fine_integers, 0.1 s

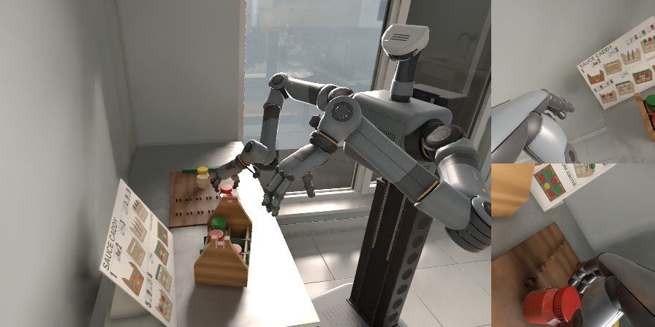R 499 -377 102, -9 -36 -93, 97 -26 0, 57, tips 17 10 124, 27 83 125, 6 83 125, -13 40 67. L 568 188 398, 0 0 -100, -100 0 0, 96, tips 17 13 122, 29 -106 123, 6 -107 125, -18 -107 121. Camera 947 724 811, -39 -80 -45, -90 43 2
49912,-37678,10229,22789,17505,-4379,5652,1676,1022,12367,2686,8326,12502,560,8323,12512,-1312,4040,6658,56797,18763,39810,-22213,22214,3,9600,1685,1264,12196,2906,-10601,12348,560,-10693,12458,-1799,-10700,12100

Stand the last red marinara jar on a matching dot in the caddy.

49925,-37684,10213,22786,17507,-4374,5027,1676,1422,12367,2686,8026,12502,560,7873,12512,-1331,4038,6669,56839,18763,39789,-22215,22217,6,9600,1684,1264,12196,2906,-10599,12348,560,-10691,12459,-1799,-10702,12099
